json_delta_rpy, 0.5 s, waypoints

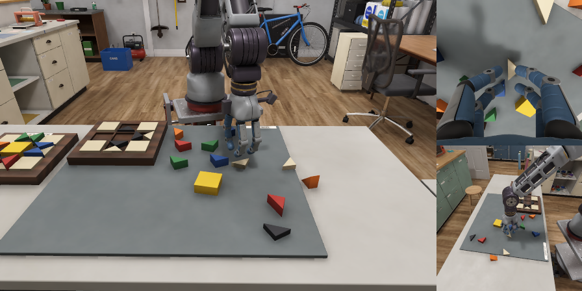R 801 -21 65, 0 0 -100, 99 15 0, 20, tips 19 -18 146, 18 18 146, -18 18 146, -18 -18 147. Camera 1404 -242 443, -83 22 -50, 26 97 0

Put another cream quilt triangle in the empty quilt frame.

{"arm": {"position": {"x": 2.1, "y": 3.1, "z": -38.5}, "rotation": {"roll": 0.1, "pitch": -0.3, "yaw": -0.3}, "thumb": {"thumb_x": 0.0, "thumb_y": 0.8, "thumb_z": 0.0}, "index": {"index_x": 0.0, "index_y": 0.1, "index_z": -0.1}, "middle": {"middle_x": 0.0, "middle_y": -0.3, "middle_z": 0.0}, "ring": {"ring_x": 0.0, "ring_y": 0.1, "ring_z": 0.0}}}
